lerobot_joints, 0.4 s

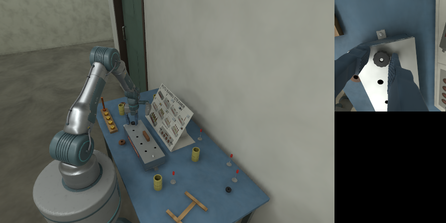R joints -45 48 102 0 30 165, 423 393 88, 0 0 -100, 87 -49 0, 39. Torso joints 271. Base. Camera 87 -681 1009, 38 70 -60, 88 -47 1
{"j1.pos": -45.0, "j2.pos": 47.7, "j3.pos": 101.8, "j4.pos": 0.0, "j5.pos": 30.0, "j6.pos": 164.6, "grip.pos": 44, "t1.pos": 270.8, "forward.pos": 0.0, "left.pos": 0.0, "turn_left.pos": 0.0}

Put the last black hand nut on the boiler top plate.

{"j1.pos": -44.8, "j2.pos": 46.0, "j3.pos": 101.9, "j4.pos": 0.0, "j5.pos": 31.6, "j6.pos": 164.4, "grip.pos": 44, "t1.pos": 270.8, "forward.pos": -0.1, "left.pos": 0.0, "turn_left.pos": 0.0}
